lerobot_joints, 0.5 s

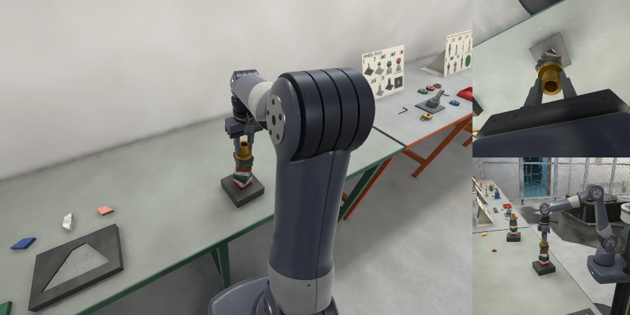R joints 3 26 78 0 76 168, 514 -22 238, 0 0 -100, -15 99 0, 35. Torso joints 537. Base. Camera 20 133 705, 69 -18 -71, -25 -97 0
{"j1.pos": 2.8, "j2.pos": 26.3, "j3.pos": 77.7, "j4.pos": 0.0, "j5.pos": 75.9, "j6.pos": 168.5, "grip.pos": 32, "t1.pos": 536.8, "forward.pos": 0.0, "left.pos": 0.0, "turn_left.pos": 0.0}

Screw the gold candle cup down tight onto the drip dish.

{"j1.pos": 2.8, "j2.pos": 26.3, "j3.pos": 77.6, "j4.pos": -0.1, "j5.pos": 76.0, "j6.pos": 168.5, "grip.pos": 45, "t1.pos": 536.8, "forward.pos": 0.0, "left.pos": 0.0, "turn_left.pos": 0.0}
